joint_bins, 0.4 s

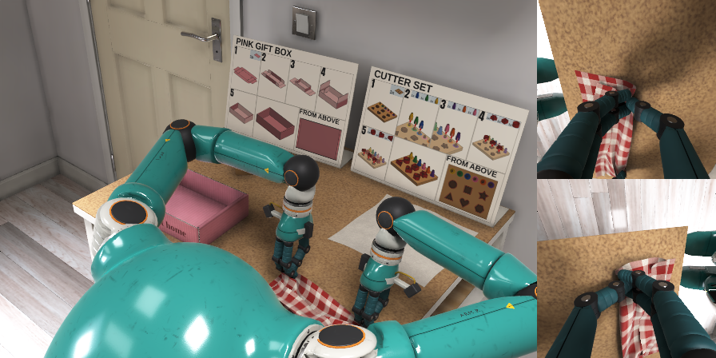R joints 108 62 -68 120 105 -92 -94, 387 -113 27, -22 1 -97, -97 5 22, 0, tips 0 2 142, 12 -3 144, -12 -3 145. L joints 112 58 -68 121 -80 93 85, 401 93 40, -10 1 -100, 99 -5 -10, 0, tips 0 8 146, 12 -2 147, -12 0 146. Torso joints 343. Base. Camera -402 -522 897, 65 55 -53, 65 -76 0

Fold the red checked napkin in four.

132 129 131 128 133 124 129 0 128 128 128 128 128 128 128 128 128 128 128 128 128 128 128 128 0 128 128 128 128 128 128 128 128 128 128 128 128 128
